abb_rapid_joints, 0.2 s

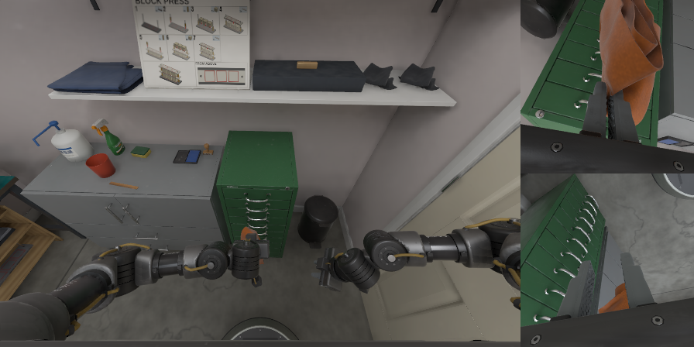R joints 51 47 -104 122 -34 -50 65, 341 -194 911, 26 26 -93, -93 34 -16, 30. L joints 33 18 -85 108 -7 -86 93, 424 20 936, 57 -9 -82, 3 100 -8, 5. Torso joints 942. Base. Head 0 48. Camera 130 0 1636, 67 0 -74, 0 -100 0
T_ROB_R: MoveAbsJ [50.9,46.5,-104.0,122.3,-33.9,-49.6,64.5], vmax, fine, tool0;
T_ROB_R: g_MoveTo 29.6;
T_ROB_L: MoveAbsJ [33.3,17.8,-85.0,108.4,-6.6,-85.6,93.2], vmax, fine, tool0;
T_ROB_L: g_MoveTo 4.6;
Set_torso [942.4];
Set_base [0.0,0.0,0.0];
Set_head [0.1,48.1];

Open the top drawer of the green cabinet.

T_ROB_R: MoveAbsJ [50.9,46.6,-104.0,122.5,-33.9,-49.7,64.5], vmax, fine, tool0;
T_ROB_L: MoveAbsJ [33.4,17.9,-85.3,108.6,-6.5,-85.8,93.4], vmax, fine, tool0;
T_ROB_L: g_MoveTo 6.8;
Set_base [0.1,0.0,0.0];
